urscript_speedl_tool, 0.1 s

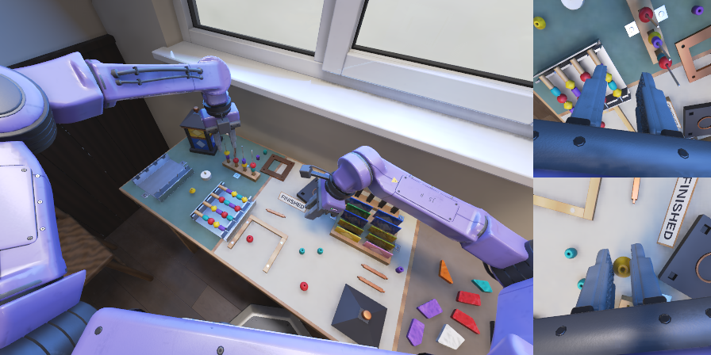R 126 525 288, -34 94 3, 12 1 99, 21. L -125 439 473, 0 100 1, 94 0 35, 33. Base. Head 7 52. Camera 625, 0 79 62, 100 0 0

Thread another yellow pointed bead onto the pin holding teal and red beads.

speedl(in_tool([0.180, 0.143, -0.007, -0.05, -0.01, 0.13]), a=5) # right
rq_move(255) # right
speedl(in_tool([-0.219, -0.026, 0.107, 0.01, 0.01, -0.33]), a=5) # left
rq_move(166) # left
set_base([0.000, 0.000, 0.00])
set_head([0.00, 0.00])
